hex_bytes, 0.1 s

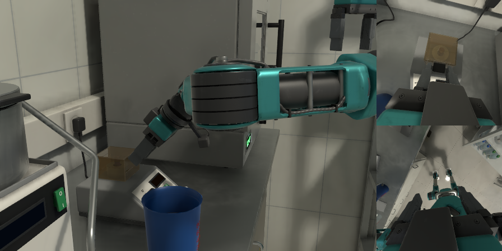R 396 46 913, 0 100 0, 89 0 46, 94. L -115 292 816, -63 76 19, 30 0 96, 37. Camera 433, 0 26 97, 100 0 0

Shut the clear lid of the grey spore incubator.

8008008008008008000008048017AD7F57E17FD2D6
